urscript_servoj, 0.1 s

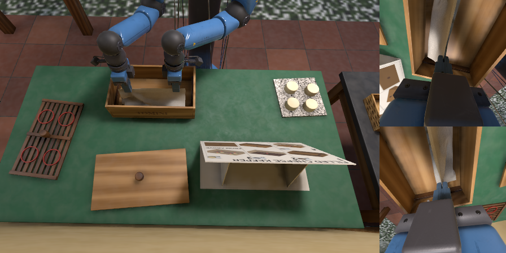R joints 19 -2 116 2 -107 -108, 414 -319 106, 10 1 -99, 99 1 11, 2. L joints -48 17 91 -5 -104 -43, 410 -122 109, 11 0 -99, -99 -1 -11, 2. Torso joints 738. Base. Camera 894 -64 847, -39 0 -92, -2 100 1
servoj([0.3266, -0.0436, 2.0161, 0.0415, -1.8748, -1.8927]) # right
rq_move(248) # right
servoj([-0.8333, 0.2979, 1.5934, -0.0802, -1.8152, -0.7521]) # left
rq_move(249) # left
set_torso([0.738])
set_base([0.000, 0.000, 0.0000])

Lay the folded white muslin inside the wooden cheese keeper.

servoj([0.3304, -0.0742, 1.9740, 0.0100, -1.8749, -1.9078]) # right
rq_move(240) # right
servoj([-0.8385, 0.2745, 1.5509, -0.0168, -1.7990, -0.7281]) # left
rq_move(255) # left
set_base([0.000, 0.000, 0.0003])
